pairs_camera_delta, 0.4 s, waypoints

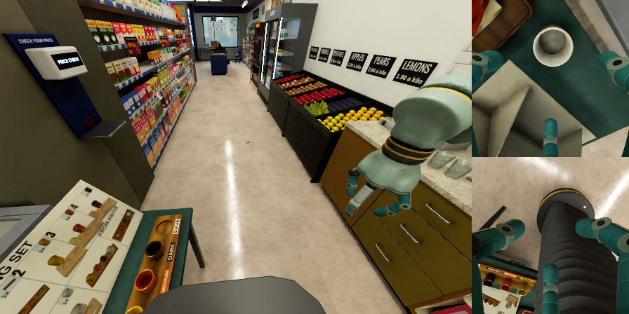R 302 114 381, 0 79 62, 0 62 -79, 60, tips 0 -38 147, 33 19 147, -33 19 146. L -768 417 374, -1 79 62, -99 -7 8, 105, tips 0 61 147, 53 -30 147, -52 -30 147. Base. Head -5 38. Camera 759, 0 -79 -62

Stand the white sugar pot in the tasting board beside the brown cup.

R: position x=+0 y=+0 z=+0 rotation rx=-0.1 ry=+0.0 rz=+0.0 grip=-1 thumb thumb_x=+0 thumb_y=+1 thumb_z=+0 index index_x=+0 index_y=+0 index_z=+0 middle middle_x=+0 middle_y=+0 middle_z=+0 | L: position x=-2 y=+72 z=+57 rotation rx=+0.2 ry=-0.7 rz=+0.9 grip=+1 thumb thumb_x=+0 thumb_y=+0 thumb_z=+0 index index_x=+0 index_y=+0 index_z=+0 middle middle_x=+0 middle_y=-1 middle_z=+0 | base forward=+0 left=+0 turn_left=+0.0
